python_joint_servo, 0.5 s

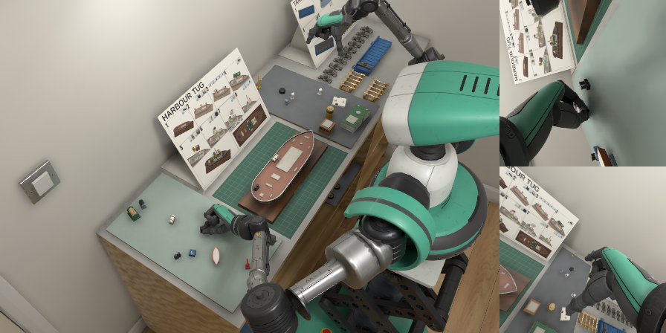R joints 60 66 -13 113 70 -102 28, 468 -346 335, 1 1 -100, 100 -1 1, 72, tips 15 -12 123, 15 105 124, 6 44 74, -9 40 66, -21 39 60. L joints 84 70 -114 122 -9 -52 37, 513 271 22, 60 54 -59, -67 74 -1, 0, tips 15 -40 124, 16 -56 126, 6 -45 65, -10 -41 59, -22 -41 53. Torso joints 251. Base. Camera 26 771 1155, 35 -53 -77, -84 -55 0
right.servo_j([1.051, 1.150, -0.230, 1.979, 1.223, -1.786, 0.486])
right.gripper.move(0.072)
right.move_thumb(0.015, -0.012, 0.123)
right.move_index(0.015, 0.105, 0.124)
right.move_middle(0.006, 0.044, 0.074)
right.move_ring(-0.009, 0.040, 0.066)
right.move_little(-0.021, 0.039, 0.060)
left.servo_j([1.461, 1.214, -1.982, 2.135, -0.161, -0.900, 0.654])
left.gripper.move(0.000)
left.move_thumb(0.015, -0.040, 0.124)
left.move_index(0.016, -0.056, 0.126)
left.move_middle(0.006, -0.045, 0.065)
left.move_ring(-0.010, -0.041, 0.059)
left.move_little(-0.022, -0.041, 0.053)
torso.move(0.251)
base.move(0.000, 0.000, 0.000)

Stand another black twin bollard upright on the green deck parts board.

right.servo_j([1.052, 1.150, -0.231, 1.979, 1.223, -1.787, 0.486])
right.move_index(0.015, 0.106, 0.124)
right.move_middle(0.006, 0.044, 0.075)
right.move_ring(-0.010, 0.040, 0.067)
left.servo_j([1.512, 1.269, -1.941, 2.179, -0.023, -0.858, 0.621])
left.move_thumb(0.016, -0.047, 0.122)
left.move_index(0.017, -0.049, 0.124)
left.move_little(-0.021, -0.041, 0.053)
